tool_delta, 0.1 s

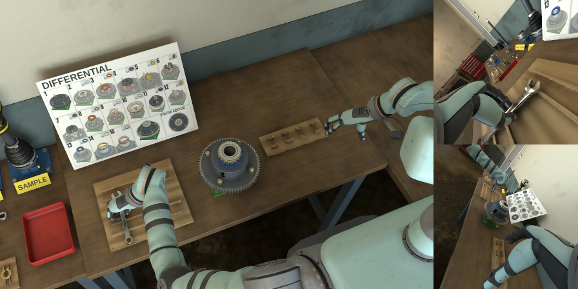R 335 964 620, 0 100 0, -97 0 24, 81, tips 13 -8 104, 18 86 105, 4 86 105. L -294 1156 474, -8 100 0, 95 7 31, 10, tips 13 -28 104, 18 -51 105, 3 -50 105. Base. Camera 1180, -1 85 52, 100 1 0

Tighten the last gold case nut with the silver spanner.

R500500500500500500499t500500501i500500500m500500500 L500499489500500500490t501493498i500505499m500503499 B500500500
